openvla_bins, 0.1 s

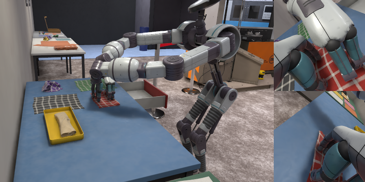R -190 30 1602, -8 95 31, 36 32 -88, 64, tips 21 16 153, 30 100 155, 6 100 155. L -266 40 1569, -5 94 33, 37 32 -87, 64, tips 21 -16 153, 30 -100 155, 6 -100 154. Base. Camera 1433, 4 -94 -33

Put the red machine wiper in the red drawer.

128 130 129 128 128 128 136 128 128 128 128 128 128 128 128 128 128 129 128 128 128 128 137 128 128 128 128 128 128 128 128 128 128 128 128
